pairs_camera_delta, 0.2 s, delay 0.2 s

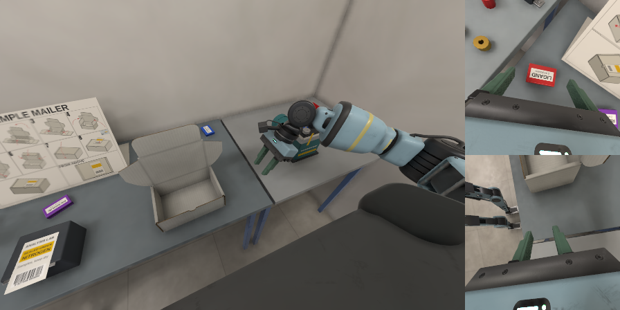R 99 39 549, -43 74 51, -42 -67 62, 40. L -800 215 463, -45 22 87, 68 -54 49, 105. Base. Camera 1334, 0 -69 -73

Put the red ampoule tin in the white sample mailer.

R: position x=+0 y=+0 z=+0 | L: position x=-7 y=+18 z=+41 rotation rx=-0.1 ry=+0.1 rz=+0.0 | base forward=+0 left=+0 turn_left=+0.0
